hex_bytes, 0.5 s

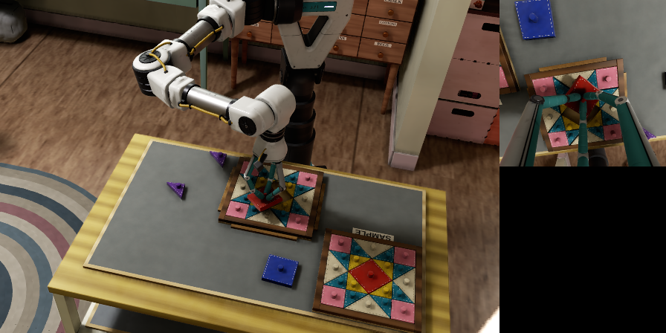R 93 1095 1043, 0 100 -1, -62 0 79, 6, tips 0 -12 198, 9 3 200, -6 4 200. Base. Camera 1992, 3 69 72, 100 -5 0

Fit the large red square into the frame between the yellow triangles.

6A288C8E28008086B9F2A800800800800800800800800800800800800
